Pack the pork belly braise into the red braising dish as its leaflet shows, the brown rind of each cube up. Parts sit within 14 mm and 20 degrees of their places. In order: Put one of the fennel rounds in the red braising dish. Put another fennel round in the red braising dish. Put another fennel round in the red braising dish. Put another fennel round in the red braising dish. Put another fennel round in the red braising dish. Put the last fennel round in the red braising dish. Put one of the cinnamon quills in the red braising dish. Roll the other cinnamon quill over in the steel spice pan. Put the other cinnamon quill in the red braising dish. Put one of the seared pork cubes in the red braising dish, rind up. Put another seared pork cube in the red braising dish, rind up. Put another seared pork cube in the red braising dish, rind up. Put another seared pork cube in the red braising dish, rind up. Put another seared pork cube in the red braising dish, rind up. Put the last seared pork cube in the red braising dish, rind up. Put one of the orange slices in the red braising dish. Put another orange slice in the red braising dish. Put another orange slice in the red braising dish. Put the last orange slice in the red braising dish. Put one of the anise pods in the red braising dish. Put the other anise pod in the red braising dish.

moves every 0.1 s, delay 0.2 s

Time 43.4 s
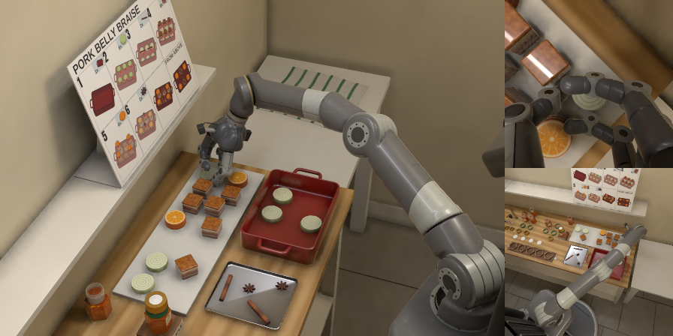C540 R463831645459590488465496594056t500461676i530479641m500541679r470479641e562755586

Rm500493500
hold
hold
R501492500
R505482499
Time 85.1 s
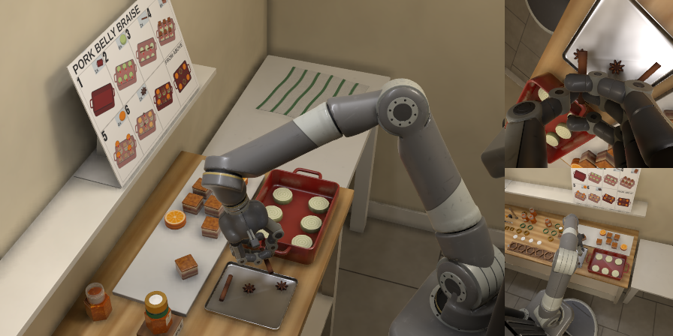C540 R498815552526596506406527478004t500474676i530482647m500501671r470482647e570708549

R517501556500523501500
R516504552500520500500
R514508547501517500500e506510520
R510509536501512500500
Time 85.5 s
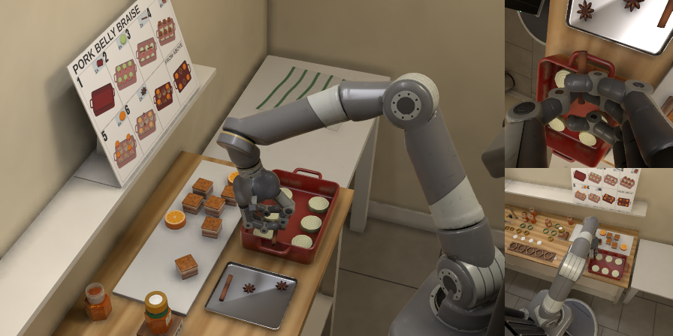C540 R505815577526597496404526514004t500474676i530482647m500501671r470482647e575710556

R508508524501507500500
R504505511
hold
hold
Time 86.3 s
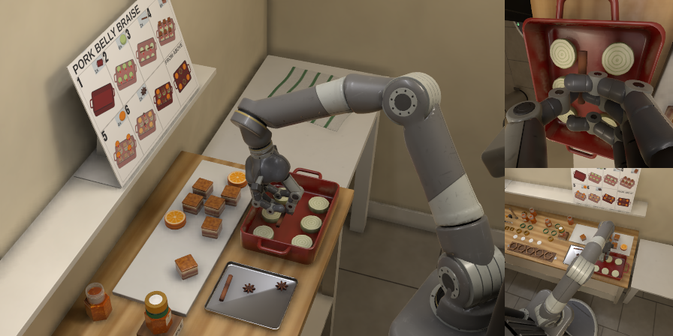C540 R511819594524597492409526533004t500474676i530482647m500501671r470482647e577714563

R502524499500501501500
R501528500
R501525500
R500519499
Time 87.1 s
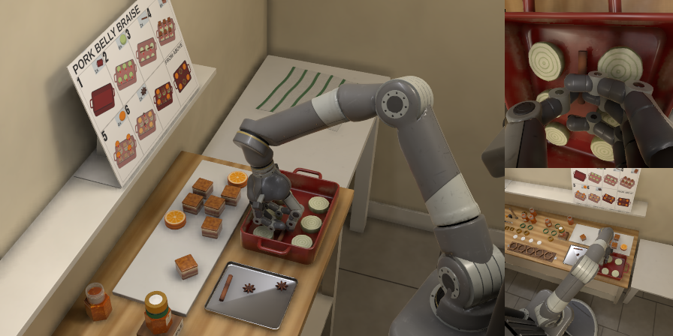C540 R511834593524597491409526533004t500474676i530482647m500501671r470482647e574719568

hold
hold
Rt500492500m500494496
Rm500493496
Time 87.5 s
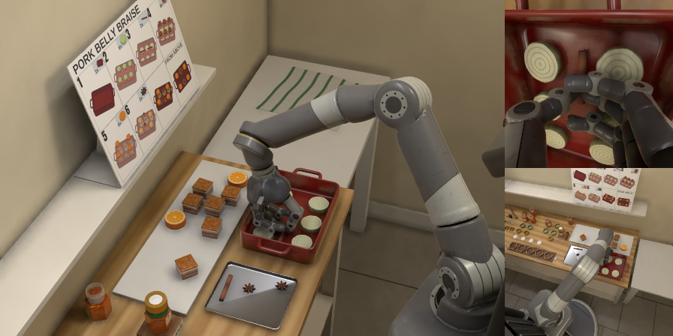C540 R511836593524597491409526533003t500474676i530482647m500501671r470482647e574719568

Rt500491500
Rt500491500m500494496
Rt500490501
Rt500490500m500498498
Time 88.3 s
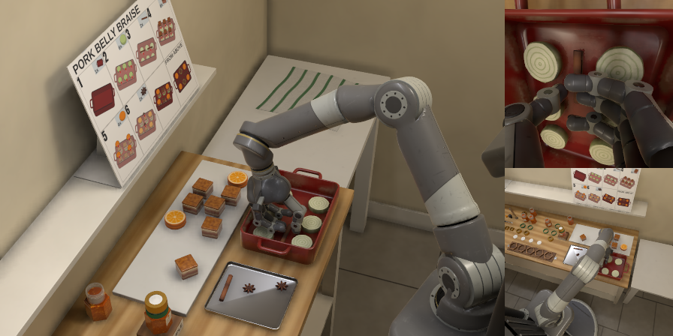C540 R511836593524597491409526533014t500456676i530482647m500493665r470482647e574719568

hold
hold
R500490500
R500478500
R500464500e509488491
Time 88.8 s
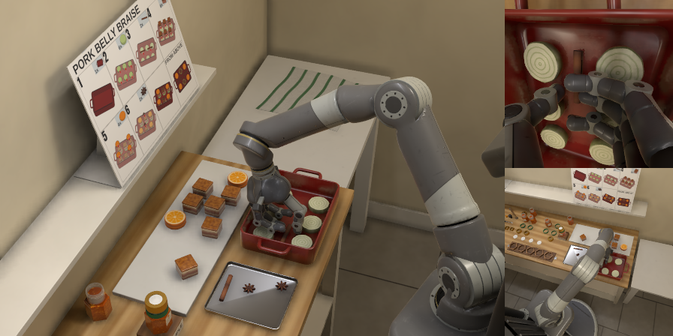C540 R511835593524597491409526533019t500453676i530482647m500496667r470482647e574719568

R498457497
R488461486499499500500
R475470473499498499500
R467485464500498498500
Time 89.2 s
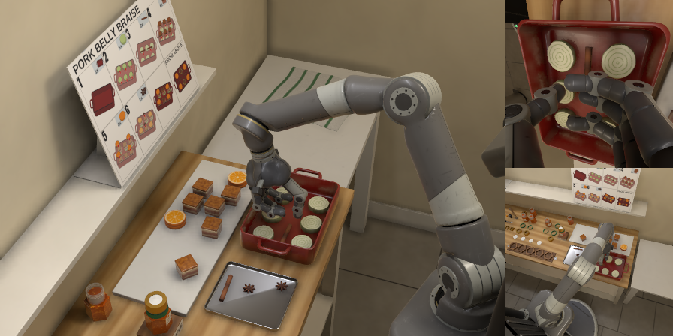C540 R510819592523597491409525533019t500453676i530482647m500496667r470482647e577714564

R463496460500498499500
R462500458499497499500
R462501458499497499500e471513494
R462502459500498499500e471514493
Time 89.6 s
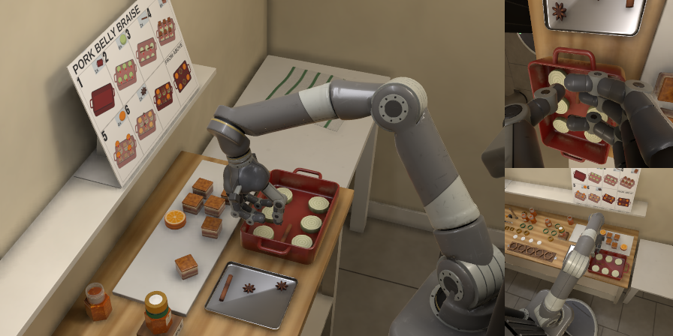C540 R496813576525596491408526530019t500453676i530482647m500496667r470482647e570714558

R463504460500498500500e470515490
R466510463500498500500e471517490
R471516468500498500500
R479517477
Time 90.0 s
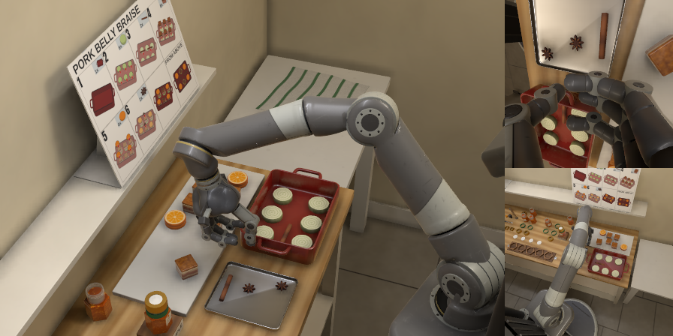C540 R479815559527596492408528527019t500453676i530482647m500496667r470482647e556720554

R487514485
R494507493
hold
hold
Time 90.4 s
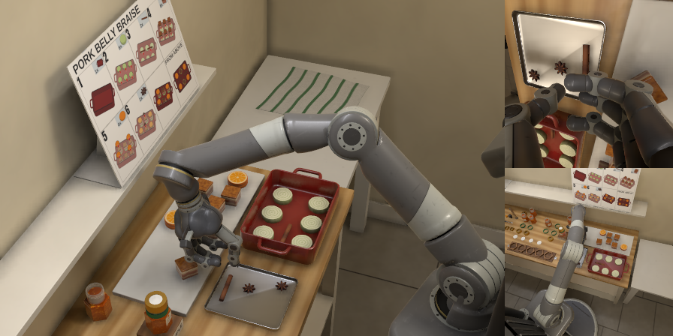C540 R471821549527596493408528525019t500453676i530482647m500496667r470482647e547727551

hold
hold
R497505498501499503500
R494511496502499507500
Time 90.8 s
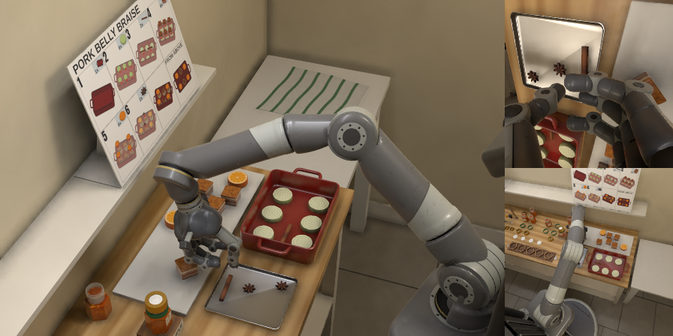C540 R470821549527596492407528526019t500453676i530482647m500496667r470482647e546727551

R492515495503500510500
R492517494503500512500
R494517495502500510500
R496516496501500506500
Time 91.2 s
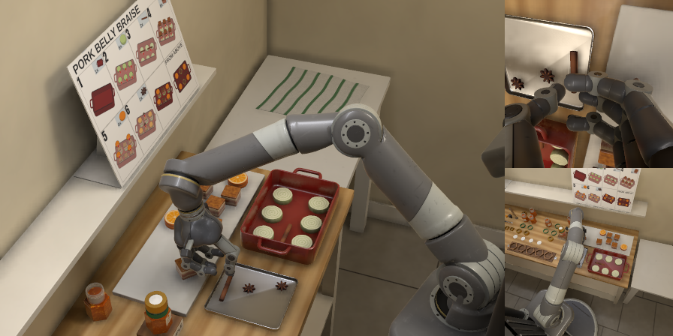C540 R467827548516599496405517525019t500453676i530482647m500496667r470482647e548725552

R497513497
R499510499
R500505500500500501500
hold
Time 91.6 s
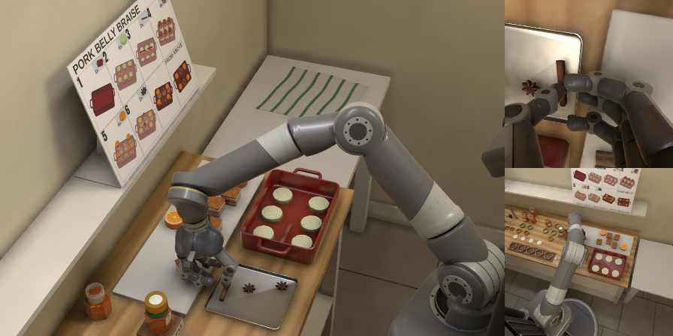C540 R465833546509600498404509526019t500453676i530482647m500496667r470482647e550725553

Rt500501499
hold
R501502500
R503502498t500502500
R505501496e504498503
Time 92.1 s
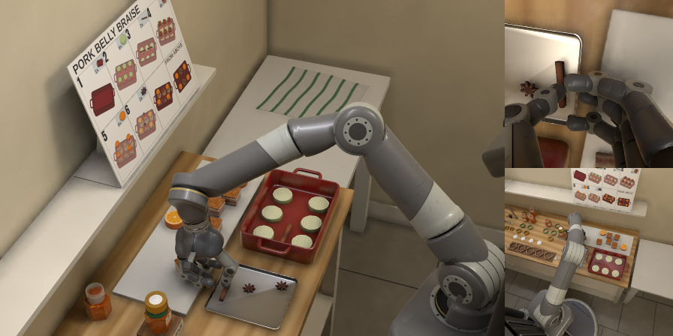C540 R465834546509600497404509526019t500453675i530482647m500496667r470482647e549725553

R506501495t500501501
R507502495t500500502
R507501493t500498502
R507501493t500496502
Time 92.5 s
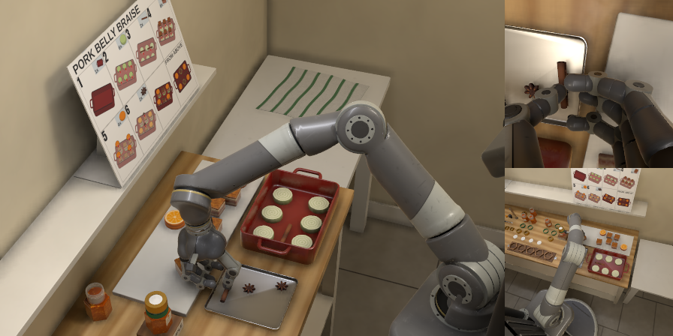C540 R467834545509600498404509526017t500456675i530482647m500496667r470482647e551724554

R507501494t500496501
R506500495t500497500
R505497496t500500499
R503494497
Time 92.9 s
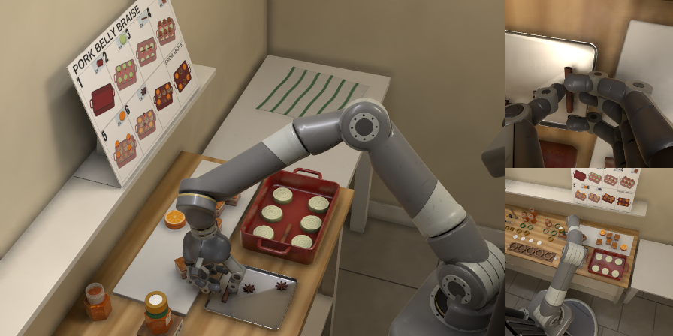C540 R470834542508600498404509526020t500453677i530482647m500496667r470482647e553722553

R503493498
R503494497
R504496496t500501500
R505499494500500499500
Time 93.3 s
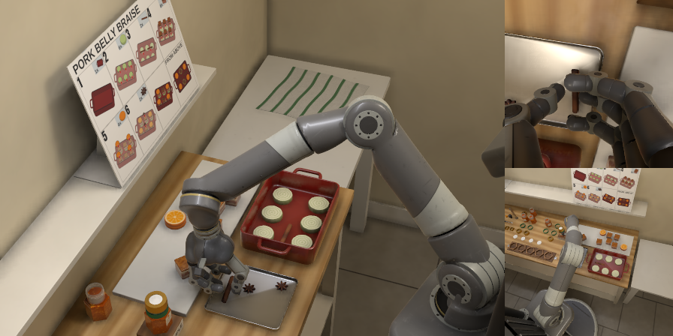C540 R472832540508600498404508526020t500453676i530482647m500496667r470482647e554720552

R505501494499500497500
R504501494498500495500
R504501494498500492500
R504501493498500490500
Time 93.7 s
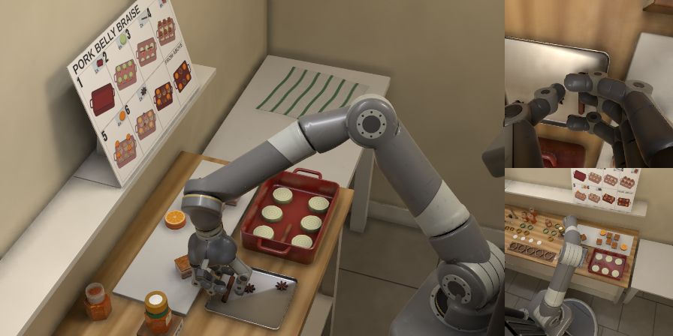C540 R474831538510599497404510525019t500453676i530482647m500496667r470482647e555719551

R503501493498500490500
R503501494498500491500
R503501497498500495500
hold
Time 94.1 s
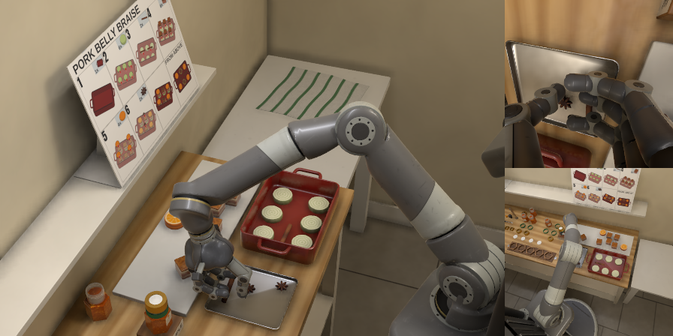C540 R476832535523597494406524525019t500453676i530482647m500496667r470482647e549724550

hold
hold
R495500504501500503500
R490499508503500507500
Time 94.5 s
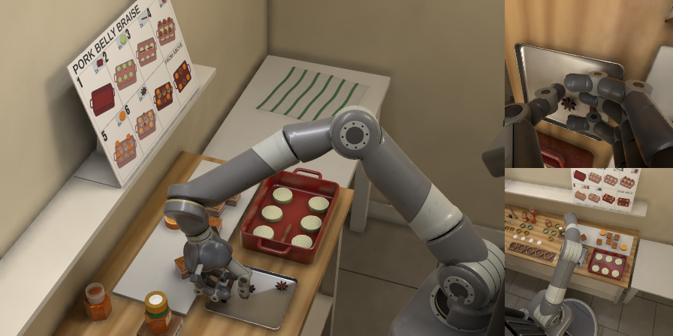C540 R477832534527596492407528525019t500453676i530482647m500496667r470482647e547725550

R487499510503500510500
R485500510503500512500
R486501511503500510500
R487502510502500506500e502502505
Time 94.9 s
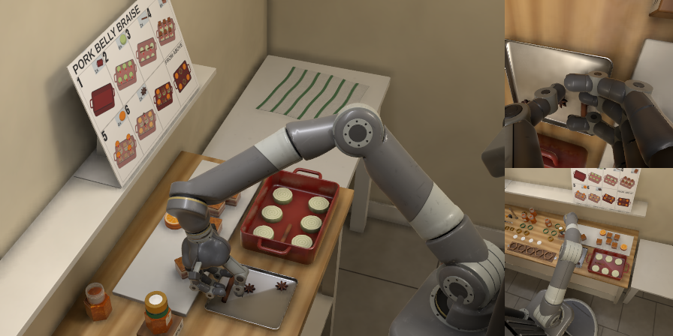C540 R473832537519598495405519525019t500453676i530482647m500496667r470482647e549724550

R490505507
R494506505
R497503501
R499502500t500501499
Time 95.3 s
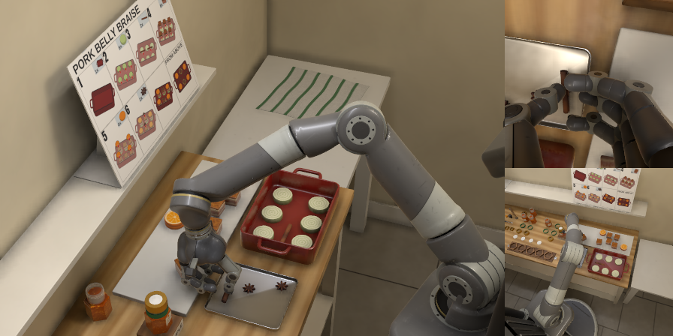C540 R467833541509600498404509526019t500453676i530482647m500496667r470482647e550724552

Rt500502499
Rt500504499
Rt500505499
Rt500506499
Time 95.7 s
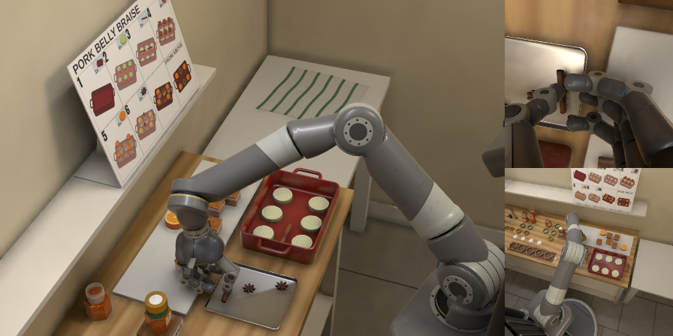C540 R466834542509600498404510526021t500452676i530482647m500496667r470482647e549725552

R503502499t500506500
R506502496t500504501
R507501495t500499502
R507501494t500495502
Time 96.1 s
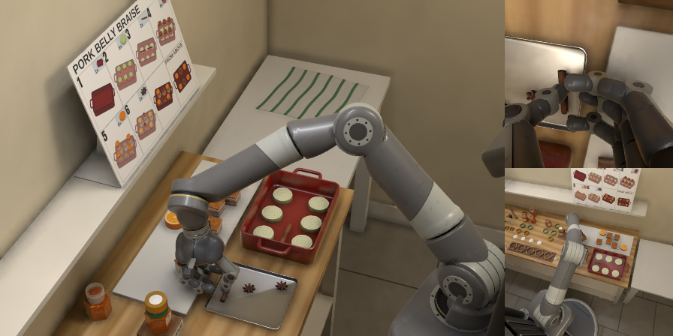C540 R466834542509600498404510526015t500458674i530482647m500496667r470482647e549725552

R507501494t500492502
R507501494t500489501
R505497496t500492500
R504494497t500498499
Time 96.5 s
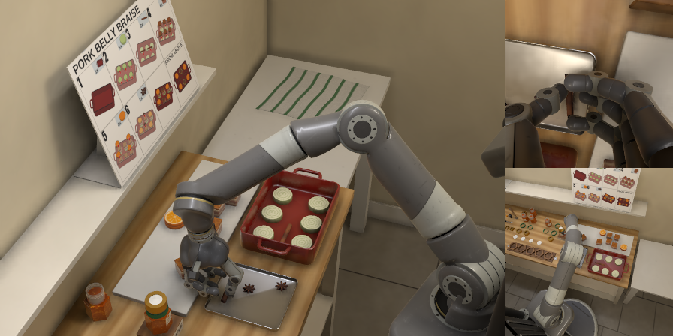C540 R469834539509600498404509525017t500456676i530482647m500496667r470482647e551723551

R503493498t500503499
R503494498
R503496496t500503500
R504499494
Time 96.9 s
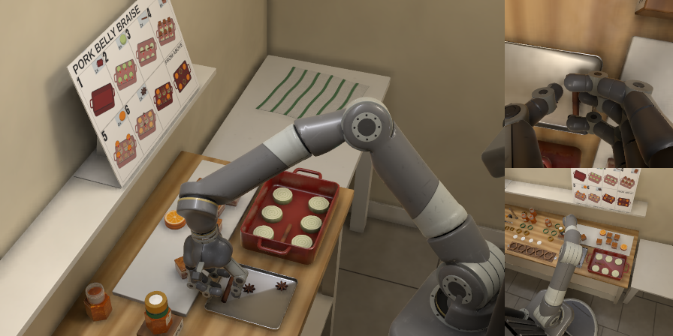C540 R471832538509600498404509526022t500450676i530482647m500496667r470482647e553720551

R505501494499500498500
R505501494499500495500
R504501494498500492500
R504501493497500490500
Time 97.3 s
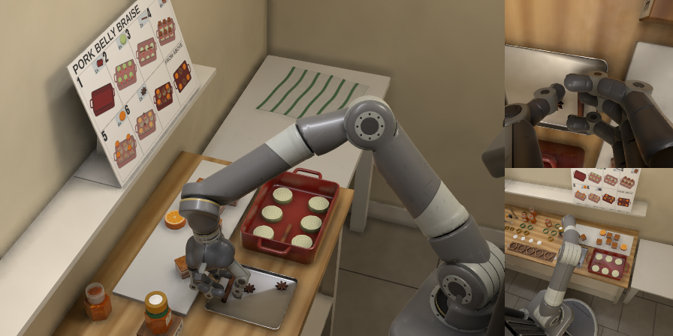C540 R473831535510599498404510526020t500453676i530482647m500496667r470482647e554719550

R504501494497500490500
R504502495498500491500
R502501496
R501500498500500498500
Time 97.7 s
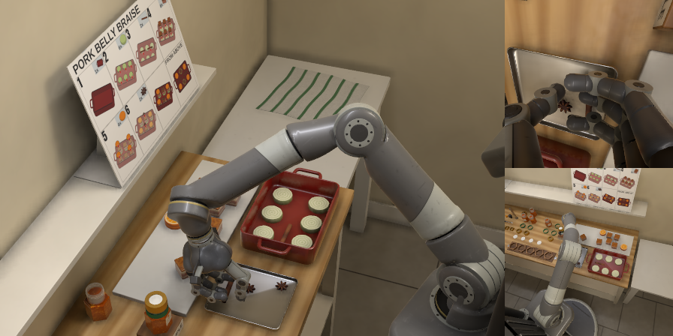C540 R475832533523597494406524525020t500453676i530482647m500496667r470482647e548724549

hold
hold
R500506501
R500512501499501500500
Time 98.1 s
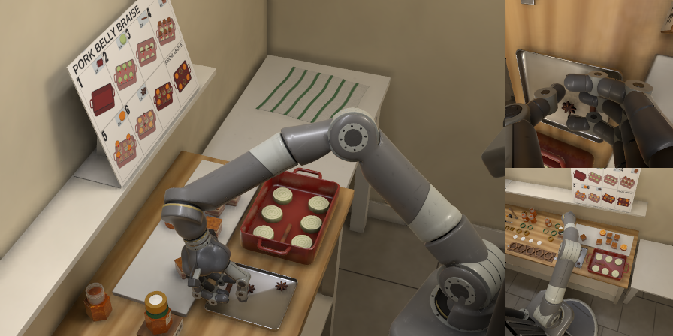C540 R476832532528596493407528525020t500453676i530482647m500496667r470482647e546726548

R500514501
R500511501
R501507500m500503502
Rm500506504
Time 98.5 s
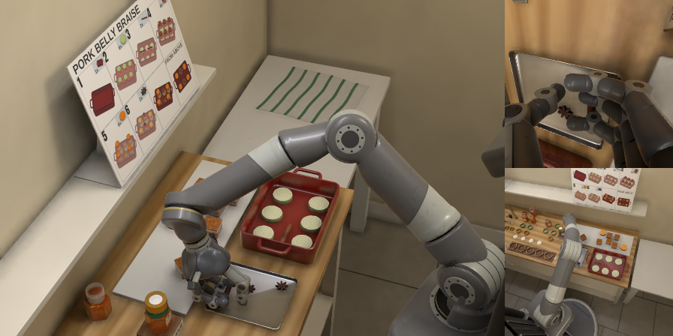C540 R475836532528596492408529525017t500453676i530482647m500494665r470482647e545727549

Rm500506504
hold
R501502500
R501493501
R499482503m500506504e506494500
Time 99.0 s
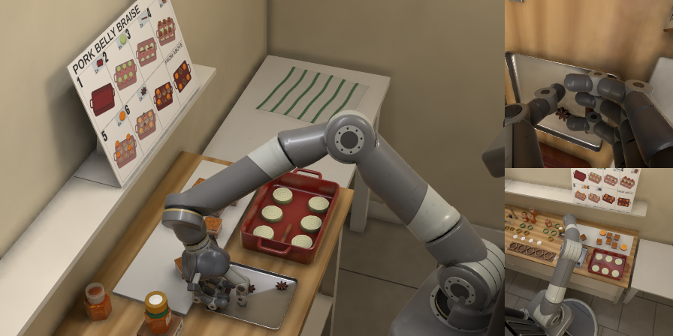C540 R475836532527596492408529525015t500453676i530482647m500492663r470482647e544728549

R495469507m500504503e506492498
R492462510m500501501e505492496
R491467509m500499501
R492477508m500498500
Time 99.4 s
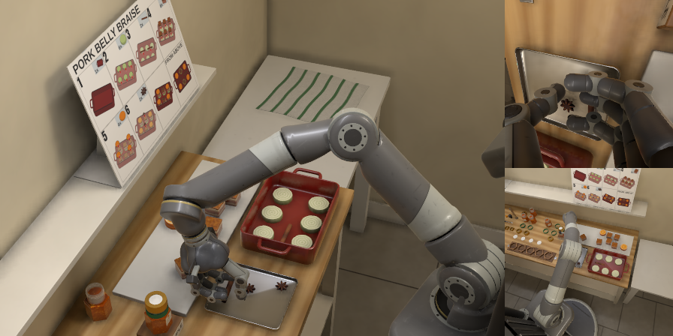C540 R474829534527596492408528525021t500453676i530482647m500497667r470482647e546726549

R496489505
R499497501m500499499
R500500500
hold
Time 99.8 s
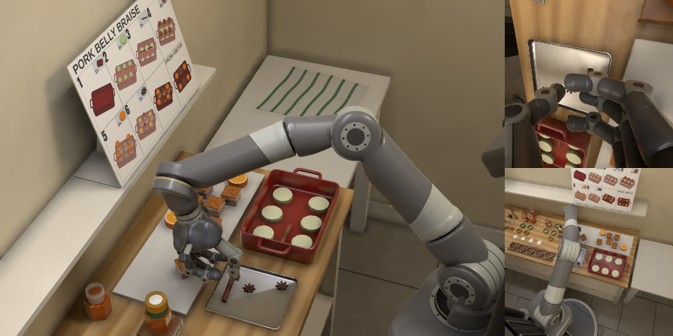C540 R471818537527596492408529525020t500453676i530482647m500496668r470482647e547724547

hold
hold
R501501511
R501503522500499500500
R502507526
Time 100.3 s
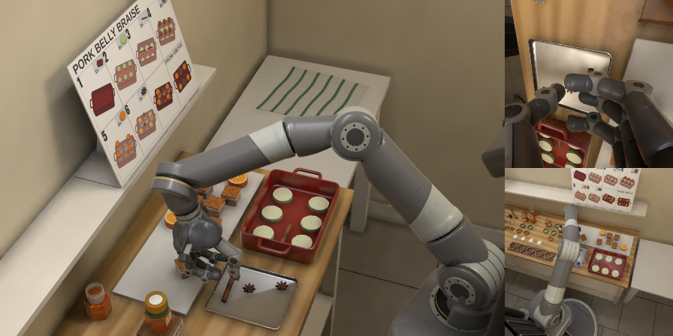C540 R471818537528596492408529525019t500453676i530482647m500496667r470482647e547724547

R502510521
R501507511
R500502504501500501500
hold
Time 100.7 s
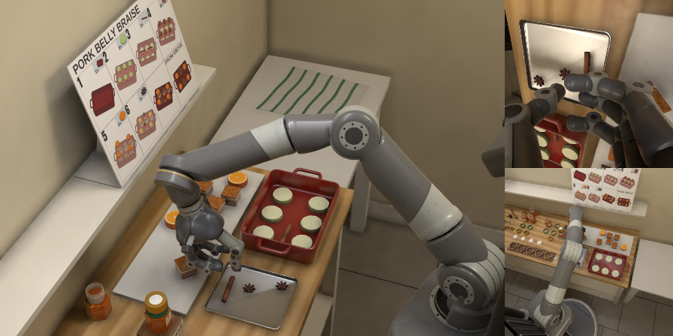C540 R472821546528596492407529524019t500453676i530482647m500496667r470482647e547726551

hold
R497505498501500503500
R494510496502500507500
R493514495503500510500
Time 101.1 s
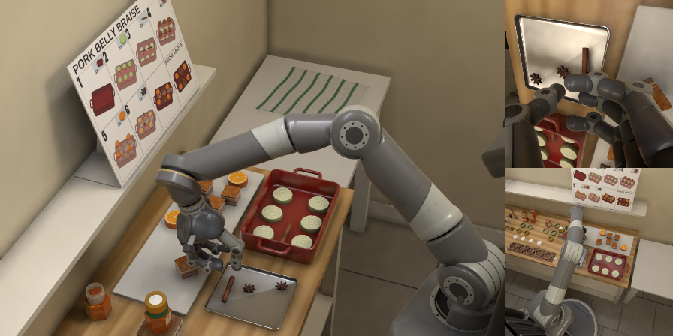C540 R472822547527596493407528525019t500453676i530482647m500496667r470482647e547726551

R492517495503500512500
R493517497502500510500
R495515497501500506500e504501506
R498513498
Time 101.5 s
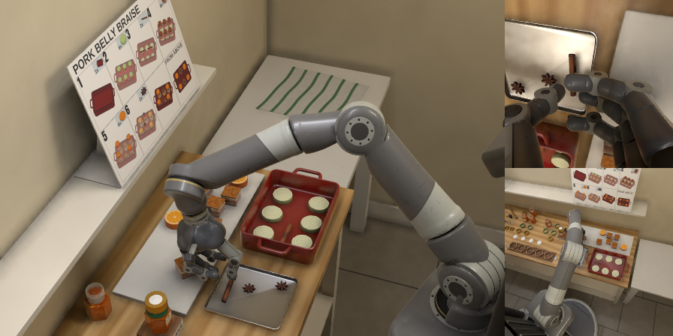C540 R469828546514599497404515525019t500453676i530482647m500496667r470482647e550723552

R499511500
R500506500
hold
R500503500500500501500t500501499
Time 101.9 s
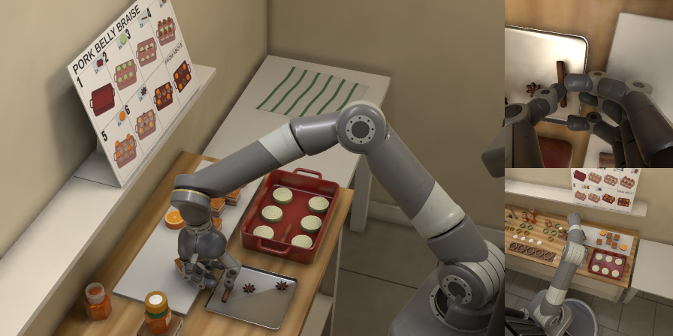C540 R467834545509600498404509526019t500453676i530482647m500496667r470482647e551725553

Rt500502499
Rt500503499
R501502500t500503500
R503502498t500504501
R505501496
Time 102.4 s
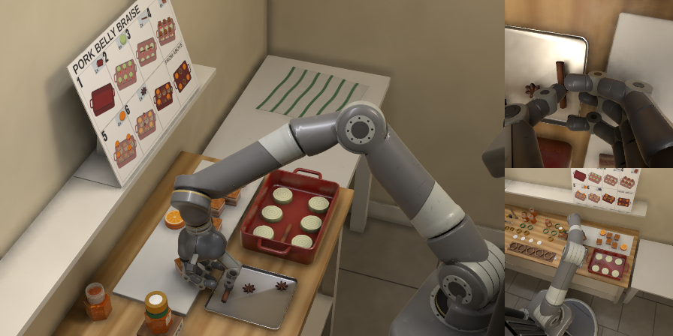C540 R467834545509600498404509526019t500454675i530482647m500496667r470482647e550725553

R506501495t500502502
R507502494t500499502
R507502493t500496502
R506501494t500493501
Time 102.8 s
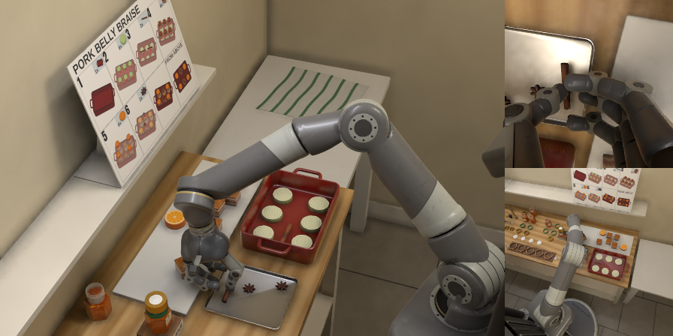C540 R469834543509600498404509525015t500457676i530482647m500496667r470482647e552723553

R505498496t500493500
R504494498t500497499
R502493498t500501499
R502494497t500503499
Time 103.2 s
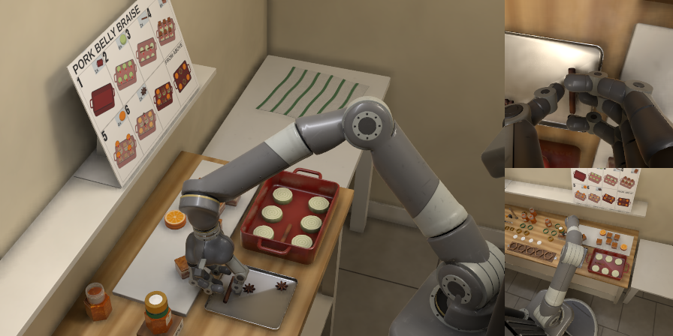C540 R472833541508600498404509525022t500451677i530482647m500496667r470482647e554721552

R504497496
R505499495500500499500
R505500494499500497500
R505500493498500495500
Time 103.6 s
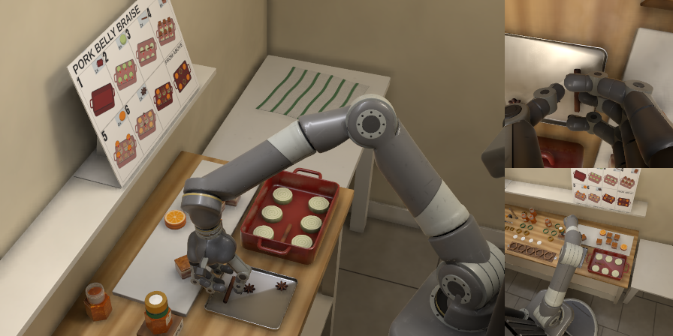C540 R473831540509600498404509525020t500452676i530482647m500496667r470482647e555719551

R504501494498500492500
R504501494498500490500
R503502493498500490500
R504501494498500491500
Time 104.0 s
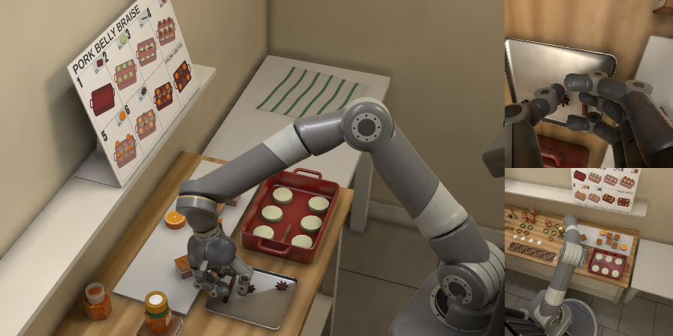C540 R475831537518598495405518525020t500453676i530482647m500496667r470482647e553721551

hold
R501500499
hold
hold
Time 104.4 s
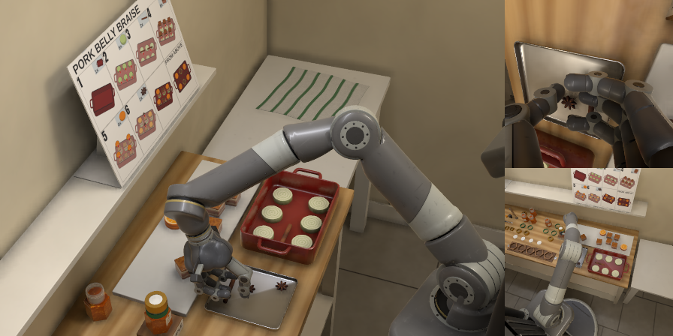C540 R477832535527596493407528525020t500453676i530482647m500496667r470482647e547725550

R495500504500500503500
R491500508501500507500
R488500510502501510500
R486500511503501512500e512493507
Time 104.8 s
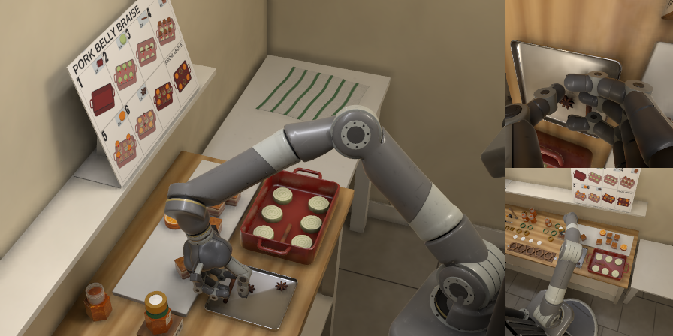C540 R475832536524597494406525525020t500453676i530482647m500496667r470482647e548725550

R487501511503500510500
R488503510501500506500
R491505507
R494507504500500501500
